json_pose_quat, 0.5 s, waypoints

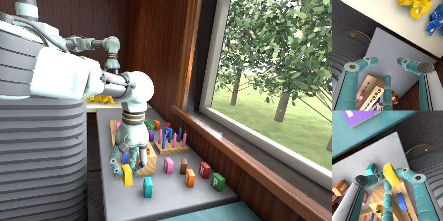R 338 -412 92, 0 0 -100, -57 82 0, 21, tips 0 -13 147, 24 14 149, -11 8 147. L 364 397 204, 0 0 -100, 54 84 0, 49, tips 0 33 146, 28 -17 147, -28 -17 147. Base. Camera 230 -884 427, 37 88 -29, 93 -36 11
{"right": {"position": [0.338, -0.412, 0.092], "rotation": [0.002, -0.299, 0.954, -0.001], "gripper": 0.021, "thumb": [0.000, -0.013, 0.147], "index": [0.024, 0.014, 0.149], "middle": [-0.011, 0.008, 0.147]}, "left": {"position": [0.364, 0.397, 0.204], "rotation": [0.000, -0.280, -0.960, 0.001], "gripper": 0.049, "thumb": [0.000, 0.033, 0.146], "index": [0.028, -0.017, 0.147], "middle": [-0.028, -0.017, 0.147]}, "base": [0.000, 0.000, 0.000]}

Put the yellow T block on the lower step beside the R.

{"right": {"position": [0.355, -0.205, 0.129], "rotation": [-0.009, -0.264, 0.965, 0.002], "gripper": 0.006, "thumb": [0.000, -0.012, 0.147], "index": [0.019, 0.011, 0.147], "middle": [-0.008, 0.008, 0.146]}, "left": {"position": [0.365, 0.398, 0.203], "gripper": 0.050}}
